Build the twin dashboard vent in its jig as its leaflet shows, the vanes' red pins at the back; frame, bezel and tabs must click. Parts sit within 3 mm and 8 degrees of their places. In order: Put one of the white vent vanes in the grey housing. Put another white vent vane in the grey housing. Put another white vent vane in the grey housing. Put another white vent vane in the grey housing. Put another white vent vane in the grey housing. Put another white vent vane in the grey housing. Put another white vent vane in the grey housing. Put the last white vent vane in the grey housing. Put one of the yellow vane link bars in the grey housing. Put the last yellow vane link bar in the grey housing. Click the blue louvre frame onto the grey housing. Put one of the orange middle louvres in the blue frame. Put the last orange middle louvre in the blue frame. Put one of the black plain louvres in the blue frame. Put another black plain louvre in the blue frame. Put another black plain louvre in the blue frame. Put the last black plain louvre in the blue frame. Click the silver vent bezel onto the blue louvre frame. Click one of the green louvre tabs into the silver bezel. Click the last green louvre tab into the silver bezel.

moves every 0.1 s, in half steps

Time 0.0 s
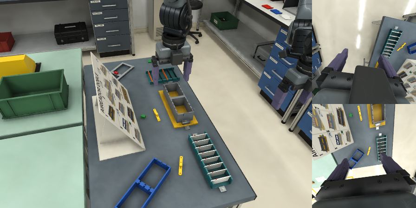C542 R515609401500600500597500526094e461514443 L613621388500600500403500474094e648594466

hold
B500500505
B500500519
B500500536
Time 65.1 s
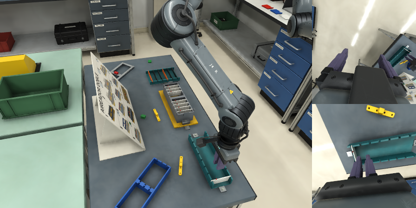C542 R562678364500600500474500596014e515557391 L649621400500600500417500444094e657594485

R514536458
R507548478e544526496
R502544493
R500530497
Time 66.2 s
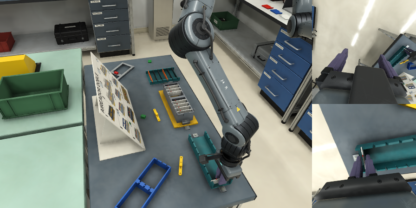C542 R564689357500600500474500596014e526564391 L649621400500600500417500444094e657594485

hold
hold
hold
R500498500
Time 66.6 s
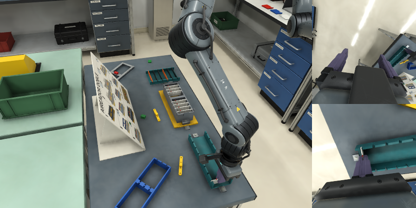C542 R564689357500600500474500596002e526564391 L649621400500600500417500444094e657594485

R500486500
R500470500
R499450501
R498438507
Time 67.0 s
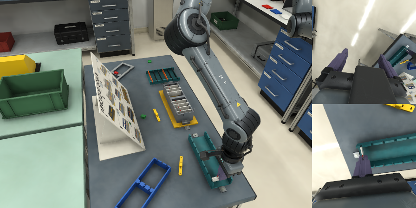C542 R564682358500600499473500596002e521560390 L649621400500600500417500444094e657594485

R493446525
R486464547
R477482571501500501500
R470490587500500503500
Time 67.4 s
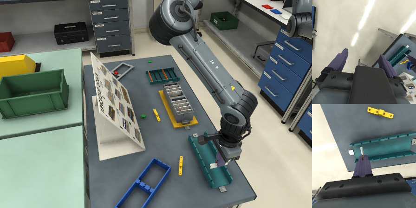C542 R562673365500600499474500596002e511554392 L649621400500600500417500444094e657594485

R468494597500500503500
R468494597500500503500
R468494597500500503500e465482518
R467494599500500503500
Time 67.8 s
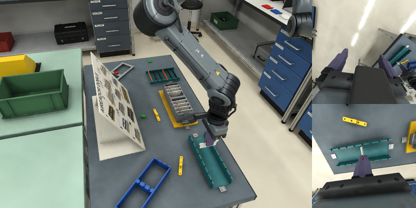C542 R554672389497600499473500596002e502551397 L649621400500600500417500444094e657594485

R467494599
R468494600500500503500
R470494599500500503500
R468494597500500503500
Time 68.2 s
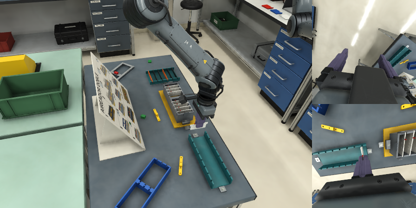C542 R547670411495600498474500596002e495549401 L649621400500600500417500444094e657594485

R467494599
R467494599500500503500
R467494599
R468494597500500503500
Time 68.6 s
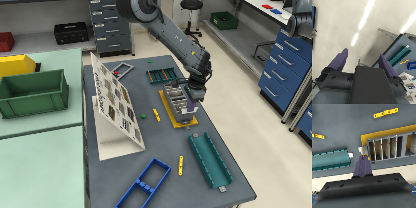C542 R540669433493600498474500596002e490548406 L649621400500600500417500444094e657594485

R470494599e490510516
R471494597e492514518
R470494596499500501500e492522521
R470494590e499534523
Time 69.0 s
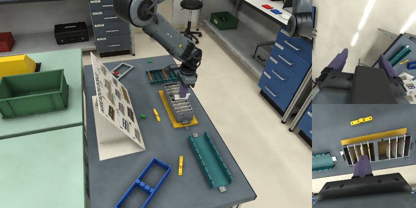C542 R533667454491600498474500596002e488552410 L649621400500600500417500444094e657594485

R475498575500500503500
R481502554
R491512532499500501500
R496520514
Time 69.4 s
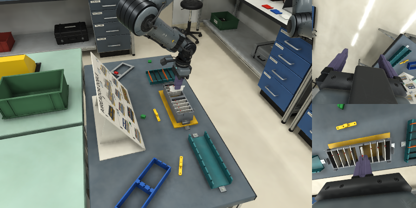C542 R529668467490599498473499596002e490560414 L649621400500600500417500444094e657594485

R500514503
hold
R500500500
hold
R500502500
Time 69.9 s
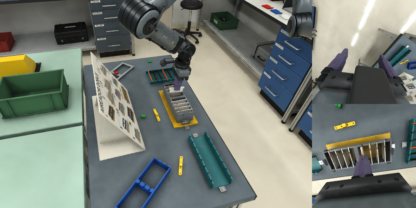C542 R529670468489599497473500596002e490561414 L649621400500600500417500444094e657594485

R500512500
R501522501
R501526501500502500500
R500524500
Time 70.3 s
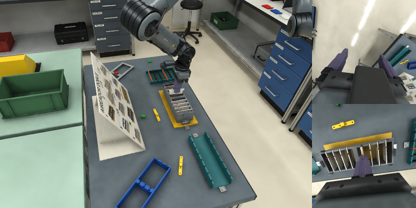C542 R529674468489599497474500597002e491563415 L649621400500600500417500444094e657594485

R503518500
R508510503
R507508502
R503508500500500497500
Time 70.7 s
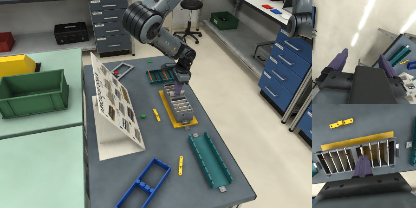C542 R529677468489599497474500597002e493566415 L649621400500600500417500444094e657594485

R500516500502500490500
R499520499504500483500
R499518499504500486500
R500512500502500490500
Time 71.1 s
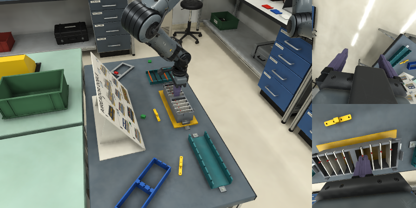C542 R529681468498600499474500597002e492565415 L649621400500600500417500444094e657594485

R500506500
hold
hold
R500500500500500500512
hold
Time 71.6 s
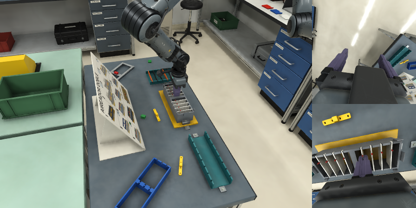C542 R529681468500600499474501597002e492565415 L649621400500600500417500444094e657594485

hold
hold
hold
hold
R500494500
